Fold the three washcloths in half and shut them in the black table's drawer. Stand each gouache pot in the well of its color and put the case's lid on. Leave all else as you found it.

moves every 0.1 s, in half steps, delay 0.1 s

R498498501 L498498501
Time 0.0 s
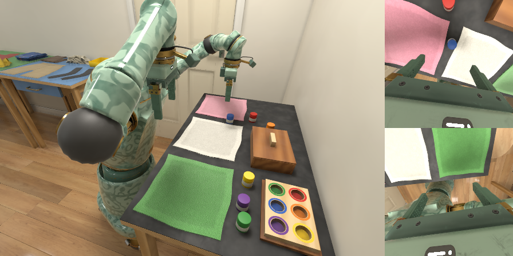C534 R483563371501600500479500402110e461545312 L543588448500600500479500402110e527547518

B497501499
B490504498
B479508496
B469513495
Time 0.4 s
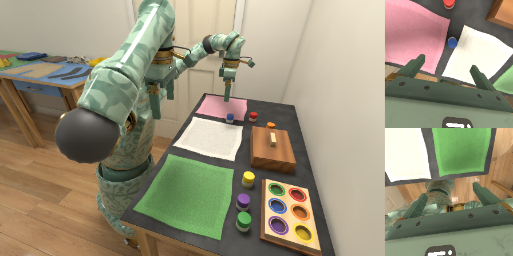C534 R480563372500600500478500402110e459545313 L541589449499600500479500402110e526547519

R494498502 B460516493
B451519491
B445522490
B440525489
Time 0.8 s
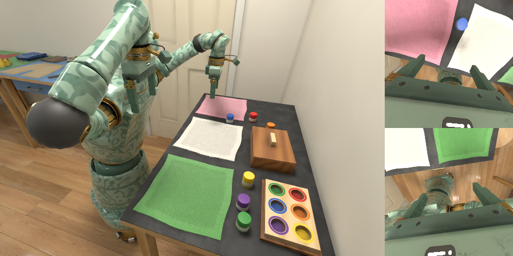C534 R463563381500600500476500403110e443545321 L525589457499600500476500403110e513547526

B437526488
B436526488
B437525488
L500500500 B439524489
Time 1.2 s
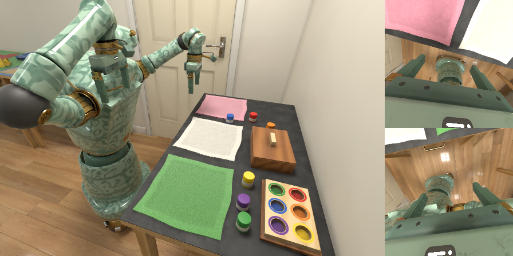C534 R437563396501600500473500404110e415545336 L501588469500600500473500404110e493547538

B443523490
B449521491
B456518492
B465514493
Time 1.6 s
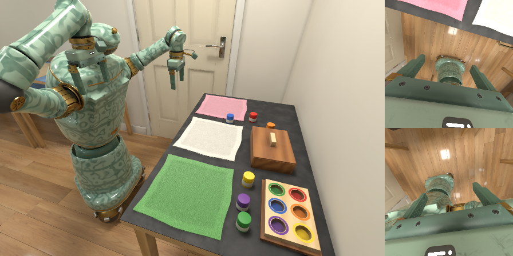C534 R413563411501600500470500405110e386545354 L480588482500600500470499405110e471547553

B475510495
B485505497
hold
hold
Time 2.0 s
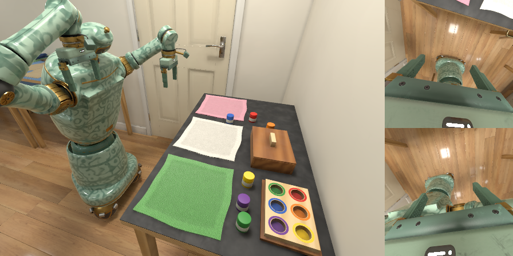C534 R406563415501600500469500405110e379545358 L473588486500600499469499405110e466547556

hold
hold
hold
hold
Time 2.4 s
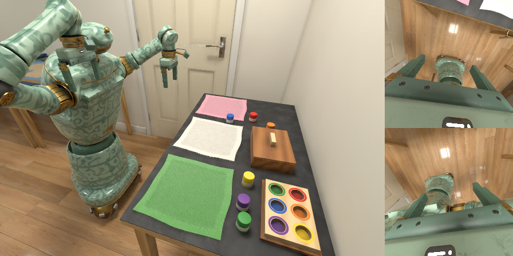C534 R406563415501600500469500405110e379545358 L474588485500600500469500405110e466547556

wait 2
R498500501 L498500501
Re499498498 Le500498500
Re497494497 L500500500e498494501
R498500501e496492495 L498500501e498490501
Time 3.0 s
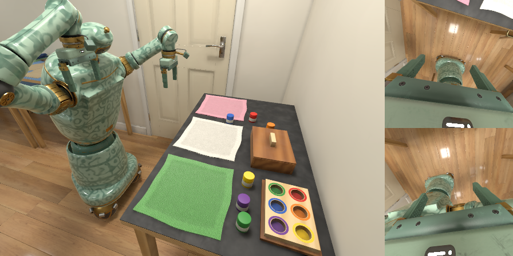C534 R406563414500600500469500405110e379545358 L474589485500600500469500405110e466547556

Re494490496 Le498492501
R500502500e491488495 Le496490502
Re491486495 Le496488502
R498500501e490484496 Le494484502
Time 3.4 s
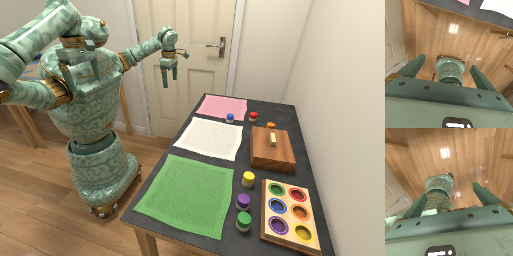C534 R406563414500600500469500405110e377542357 L474589485500600500469500405110e465545556

Re488482496 Le494486500
Re486482497 Le494486500
Re486482497 L500500500e494486500
R496500502e488484496 Le494486500
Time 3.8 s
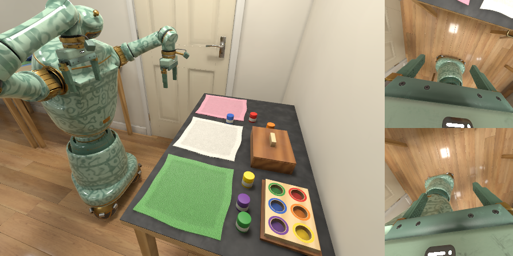C534 R406564414500600500469500405110e374538356 L474589485499600500469500405110e464541557

Re486480497 Le492484501
R496498502e484478498 Le492484501
Re487480499 Le492486501
Re487480499 L499500503e491484499
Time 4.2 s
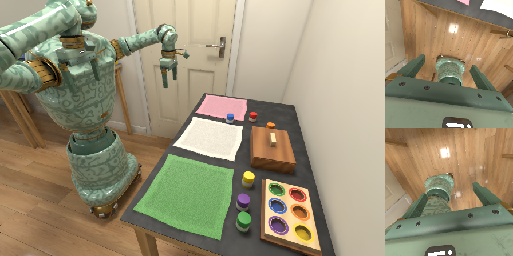C534 R406563415500600499469500405110e371534356 L474589485500600500469499405110e462538557

R498498501e485476500 Le491482499
Re487478499 L498498501e491484499
Re489484500 Le493488499
R498498501e491488499 Le496492500
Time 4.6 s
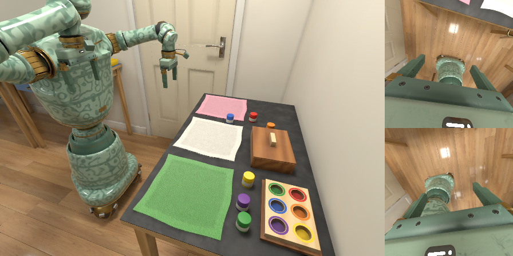C534 R406563415500600499469500405110e369530356 L474589485499600500469499405110e460535557

Re496492500 L498498501e497496499
hold
hold
hold
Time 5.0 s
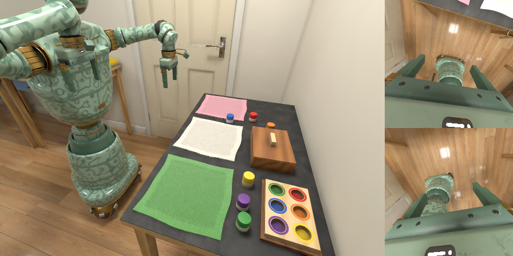C534 R406563415500600499469500405110e368528356 L474588485500600499469499405110e460534556

hold
hold
hold
hold
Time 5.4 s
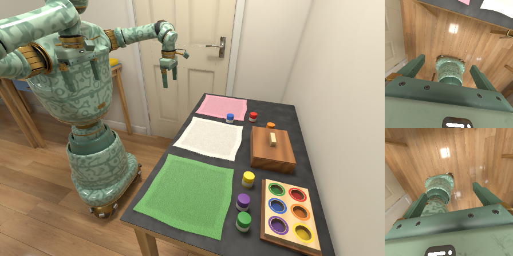C534 R406563415501600499469500405110e368528356 L474588485500600499469499405110e460534556

R502500504502500499500
R505502507504502500500
R512506512508506499500
R517512519513508499500e504510498
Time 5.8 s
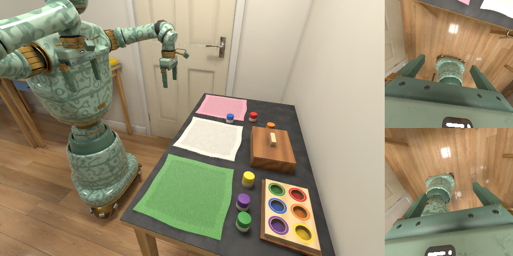C534 R407564415501600501469501405110e369529356 L474588485500600499469499405110e460534557

R520516526517510499500e506510500
R525518533521512498500e506512500
R530520540526516500500e510522498
R533520547530522500500e512530497
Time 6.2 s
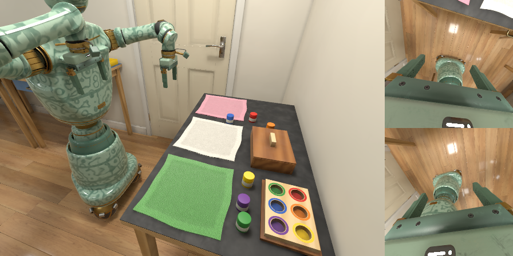C534 R411567420502599512462512408110e370531356 L474588485500600499469499405110e460534557

R536520554536526502500e513530499
R539520562542530507500e513530501
R544516569547536509500e510534498
R546512570551540513500e510542498
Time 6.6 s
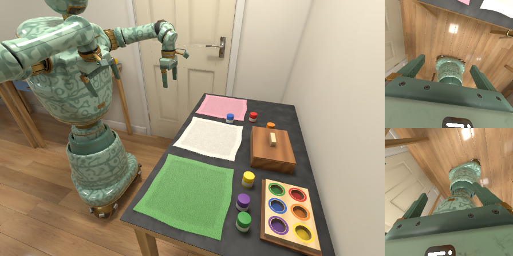C534 R419571431503593536446532422110e373537356 L474588485500600499469499405110e460534557

R549508571557546517500e509546501
R555504570561552522500e507550501
R561498563564556528500e505550502
R569494556567558535500e505554502
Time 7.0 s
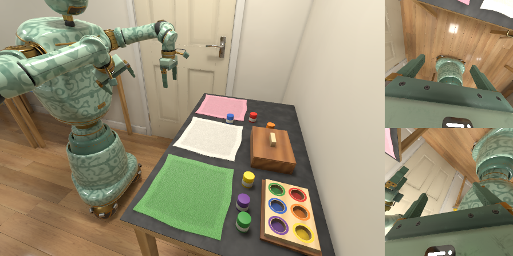C534 R431574448512570571418547467110e376548356 L474588485500600499469499405110e460534557

R575492540569562541500e502556504
R582494525573564545500e498558505
R586500510575566549500e496558506
R588512494575566551500e495560509
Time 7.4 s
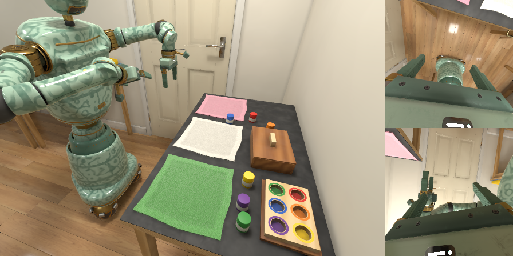C534 R447573455531535588405521525110e377560358 L474588485500600499469499405110e460534557

R588524477576566553500e491562510
R583538461575566551500e488562512
R575552447575566551500e486562514
R564568435573566550500
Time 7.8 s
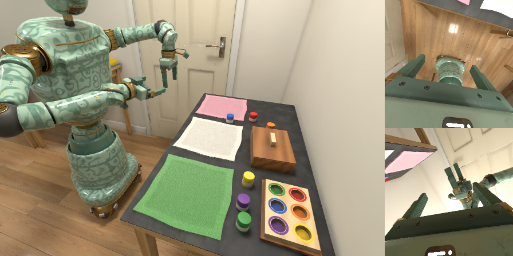C534 R463577451559509580424471559110e376569359 L474588485500600499469499405110e460534557

R550580427569564545500
R536594420565564542500e481554517
R519602416561562537500e479550517
R504604416555560533500e477546518
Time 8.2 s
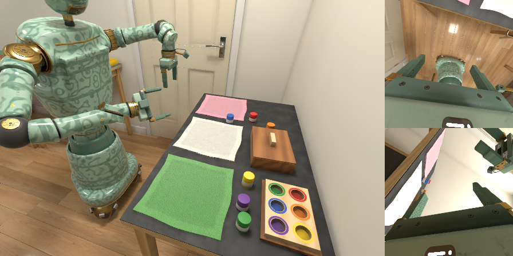C534 R475593437587501548470422555110e372581363 L474588485500600499469499405110e460534557

R489604420548558528500e475544519
R476602426542556524500e477542518
R467596431537552521500e477538518
R461588438531548517500e476532516
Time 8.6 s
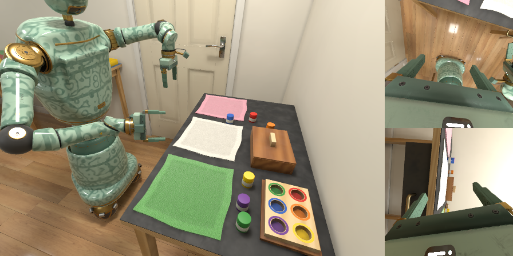C534 R474615420599510511506404527110e368590366 L474588485500600499469499405110e460534557

R456576447525542513500e478528516
R454568456520538511500e480526515
R457556464515532509500e483522511
R462544470511526506500e487516510
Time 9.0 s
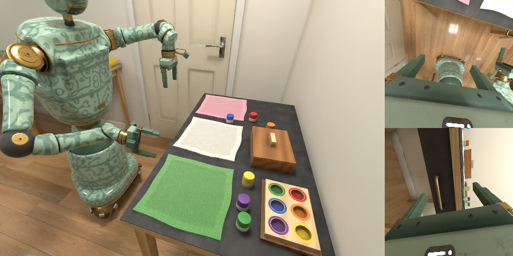C534 R464633408596522482522402501110e362597370 L474588485500600499469499405110e460534557

R471534477509520505500e490512508
R479522485505514502500e494508507
R486512493503508501500
R495504498
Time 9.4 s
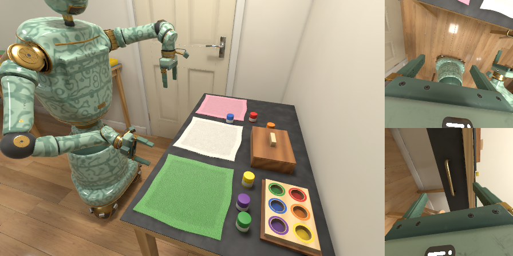C534 R459639404592525472524403493110e361599371 L474588485500600499469499405110e460534557

hold
R500498500
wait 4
R498496501
hold
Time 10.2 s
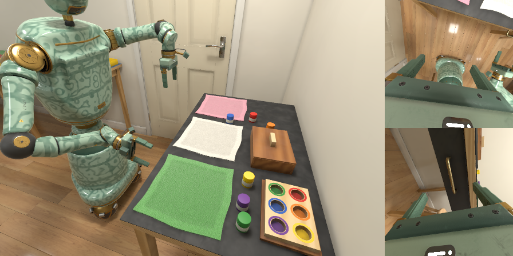C534 R459640403592526471524403492110e360599371 L474588485500600499469499405110e460534557

hold
R500500500
hold
R502500499500500500490
R506498498
R509498496500500500476
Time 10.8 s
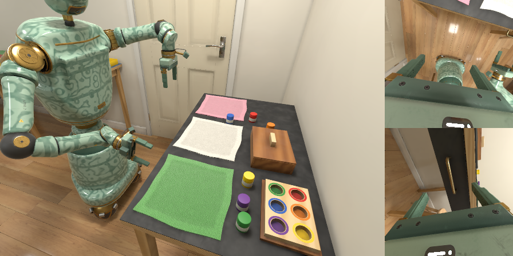C534 R459640403592526471524403492100e360599371 L474588485500600499469499405110e460534557

R512500497
R510500498
R509500496
R509500496
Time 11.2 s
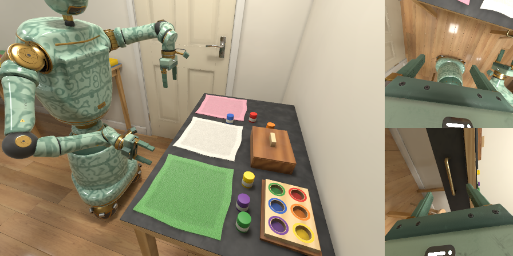C534 R462640402592526471524403492081e362599372 L474588485500600499469499405110e460534557

R511500495500502500482
R512500497
R509500496
R509500496
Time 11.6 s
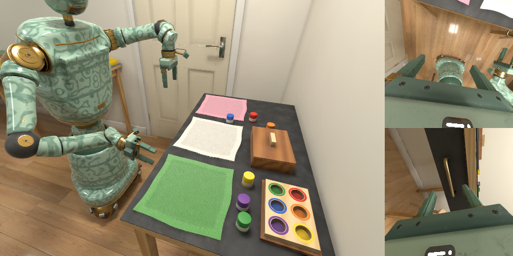C534 R464640401592526470524403492063e363599372 L474588485500600499469499405110e460534557

R510500498
R512502497501500502481
R509502496
R509500496
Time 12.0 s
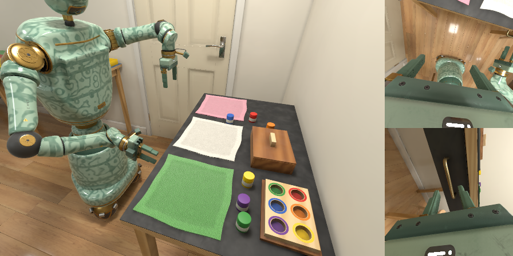C534 R466640401592526470525404492044e365599373 L474588485500600499469499405110e460534557

R510500498
R512500497
R511500495500500500488
R509500496
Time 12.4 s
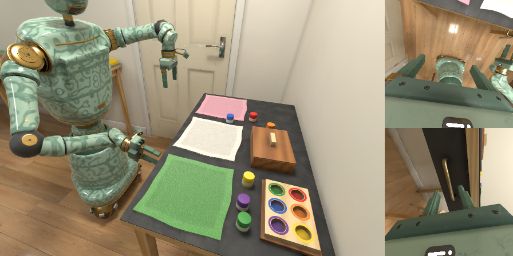C534 R469641400592526470525404492033e366599373 L474588485500600499469499405110e460534557

R509502496
R509502496
R510500498
R510500498
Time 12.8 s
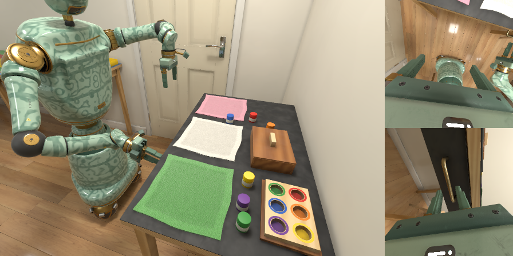C534 R471641399592527470525404492032e367599373 L474588485500600499469499405110e460534557

R509502496
R511502495
R512502497
R510502498
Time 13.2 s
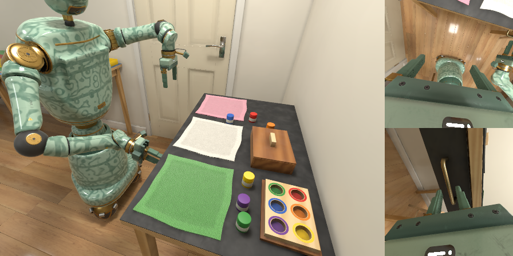C534 R473642398592527470525404491032e369599374 L474588485500600499469499405110e460534557

R509502496
R509502496
R509502496
R510502498
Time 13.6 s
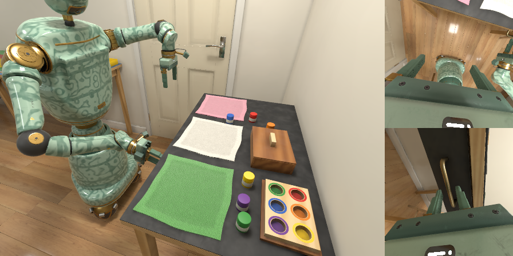C534 R476642397592526470525404492032e371599375 L474588485500600499469499405110e460534557

R510502498
R507502497e511494500
hold
hold
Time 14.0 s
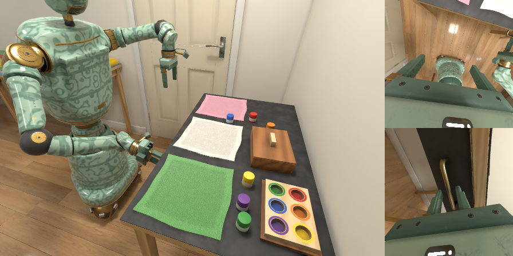C534 R477643397592526470525404491032e372599375 L474588485500600499469499405110e460534557

R500500500
hold
hold
R498498501500500500468
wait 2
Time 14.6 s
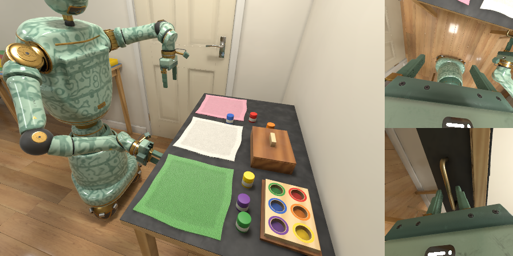C534 R477643397592527470525404491018e373599375 L474588485500600499469499405110e460534557

hold
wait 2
R496502502
R491502504
R483502505
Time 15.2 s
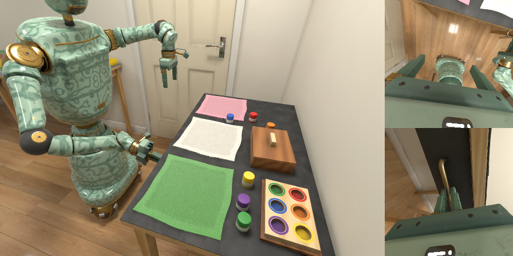C534 R478642397592526470525403492010e373599375 L474588485500600499469499405110e460534557

R473502509
R464502513
R462502514
R462502514
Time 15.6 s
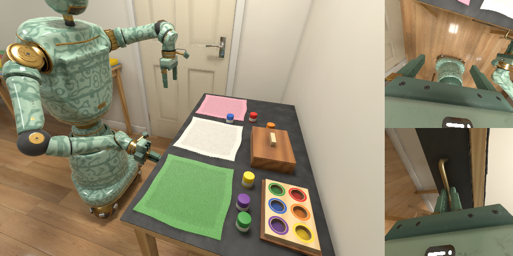C534 R474643398592526470525403492010e370599375 L474588485500600499469499405110e460534557

R462502512
R462502512
R462502512
R462502512
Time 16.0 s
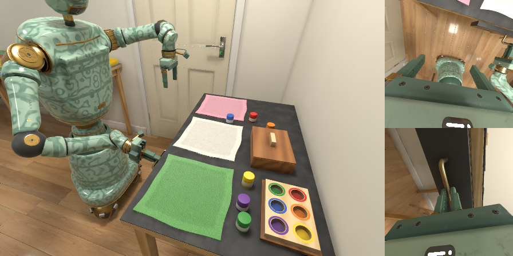C534 R468643400592526470525403492010e367600374 L474588485499600499469499405110e460534557

R462502512
R463500511
R463500511
R462500512
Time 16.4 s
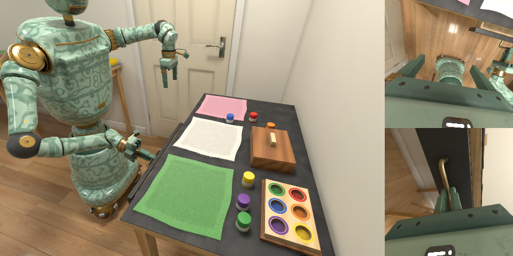C534 R463643402592526470525403492010e363600373 L474588485499600499469499405110e460534557

R462500512
R462500512
R463500511
R462500512
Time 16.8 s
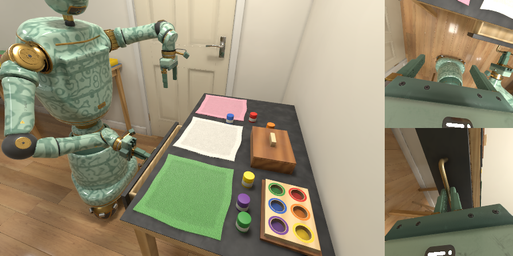C534 R457643404592526470525403492010e358601373 L474588485499600499469499405110e460534557

R461500510
R461500510
R463498509
R463498509
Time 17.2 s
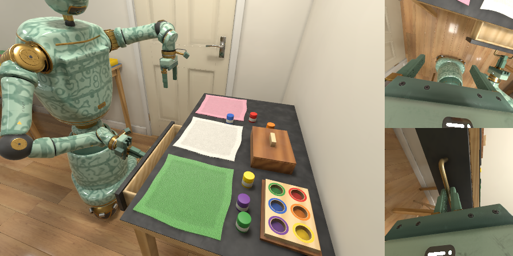C534 R451643406592526470525404492010e354602372 L474588485499600499469499405110e460534557

R463498509
R463498509
R464498508
R468498507
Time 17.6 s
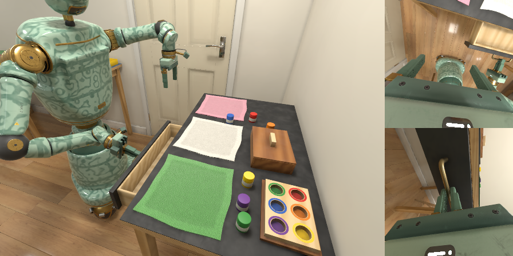C534 R446643407592526470525404492010e351602372 L474588485499600499469499405110e460534557

R473498507
R478498505500500500500
hold
hold
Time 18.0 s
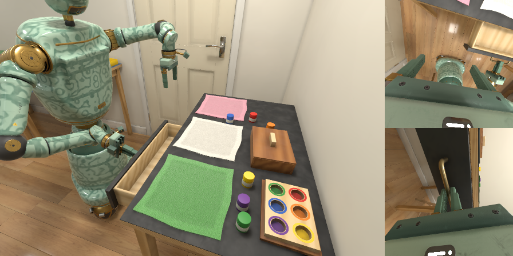C534 R443643408592526470525404492010e350602372 L474588485499600499469499405110e460534557

hold
R487498501
R484498502
R478498505
R476498506
R476498506
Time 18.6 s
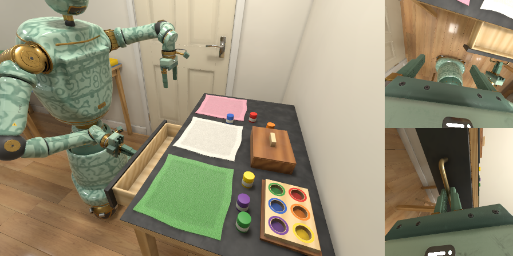C534 R441643409592526470525404492010e348602372 L474588485499600499469499405110e460534557

R478498505
R477498503
R476498504
R476498504
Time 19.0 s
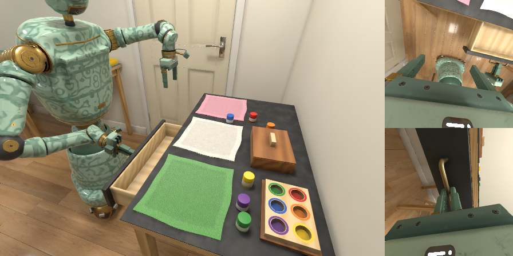C534 R439643409592526470525404492010e347602372 L474588485499600499469499405110e460534557

R478496505
R478496505
R477496503
R476496504
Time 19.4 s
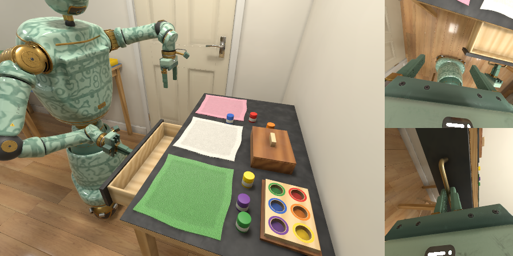C534 R437643410592526470525404492010e346602373 L474589485499600499469499405110e460534557

R477496503
R477496503
R477496503
R476496504499502498500
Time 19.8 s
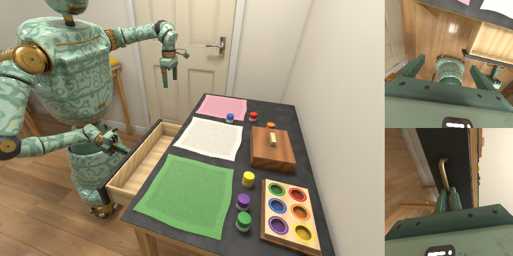C534 R435643411592527470525404492010e344602373 L474588485499600499469499405110e460534557

R476496504
R477496503
R477496503
R477496503
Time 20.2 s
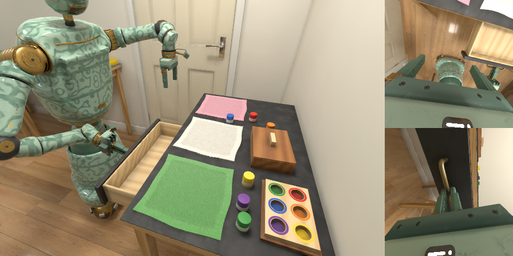C534 R432643412592526470525403492010e343602373 L474588485499600499469499405110e460534557

R477496503
R477496503
R477496503
R476496504
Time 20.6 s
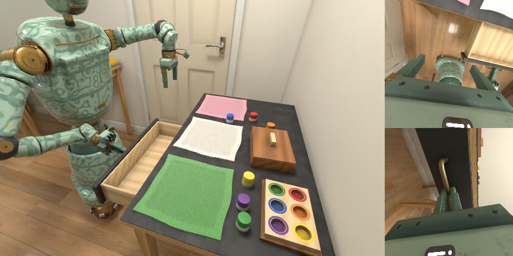C534 R430643413592526470525403492010e342602373 L474588485499600499469499405110e460534557

R476496504
R476496506499502498500
R478496505
R478496505
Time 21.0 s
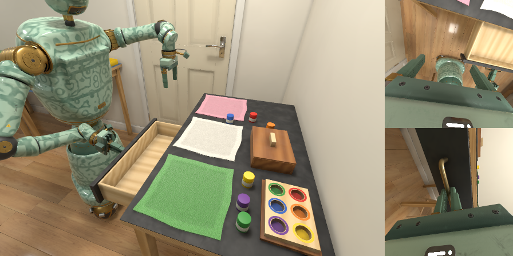C534 R428643413592526470524403492010e340603373 L474588485499600499469499405110e460534557

R478496505
R476496504
R476496506
R476496506
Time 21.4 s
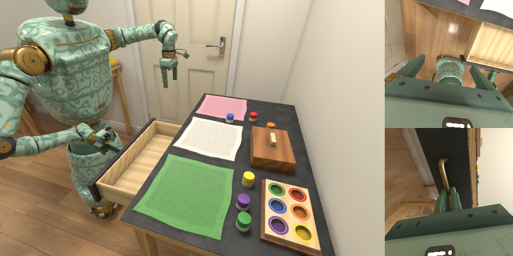C534 R425643414592525470524403492010e339603374 L474588485499600499469499405110e460534557

R478496505
R478496505
R478496505
R476496506
